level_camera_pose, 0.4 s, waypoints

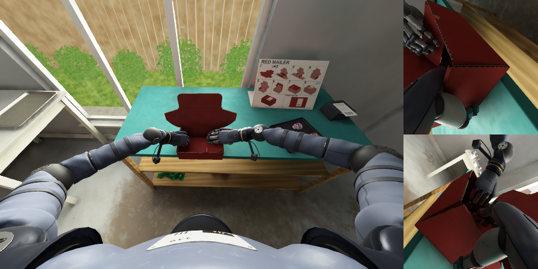R 86 592 398, -32 86 39, -95 -30 -12, 80, tips 15 1 126, 21 95 127, 4 99 125, -13 96 122, -28 96 106. L -114 630 422, -6 84 53, -100 -9 2, 3, tips 15 -38 122, 17 -56 123, 5 -56 123, -13 -55 121, -28 -58 110. Base. Head 0 53. Camera 1449, 0 80 61, 100 0 0
R521648350468586539405470488080t500500500i500500500m500500500r500500500l500500500 L472657355494584553400491502003t500500500i500500500m500500500r500500500l500500500 B500500500 E500500

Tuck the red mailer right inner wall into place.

R521649350470588537405472489080t500499500i500503499 L471659355496584553400493503000t506465481i503518492m500507497r501504498
